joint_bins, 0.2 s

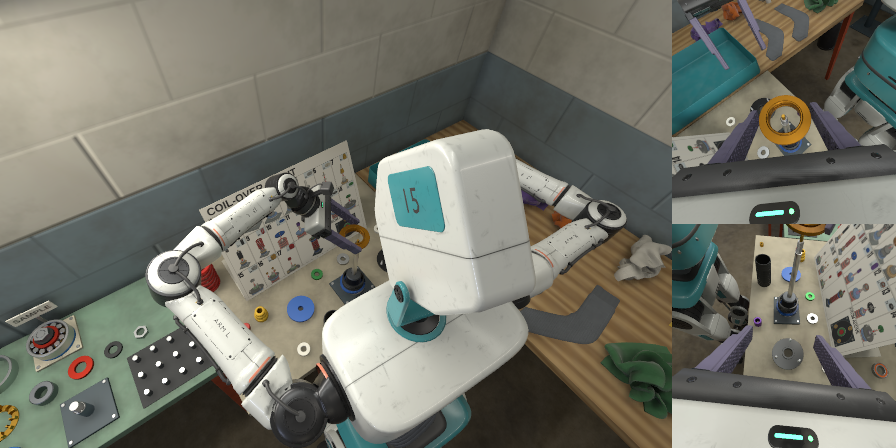R joints 54 93 -53 109 -46 78 -77, 356 -314 1034, 3 68 -73, 100 -4 0, 102. L joints 109 22 -103 92 -33 60 -65, 378 -83 1092, -34 -61 -72, -88 48 1, 85. Torso joints 388. Base. Camera -60 246 1856, 52 -31 -80, -50 -87 2

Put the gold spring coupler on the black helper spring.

128 128 128 128 128 128 128 204 119 125 124 130 121 118 127 147 128 128 128 128
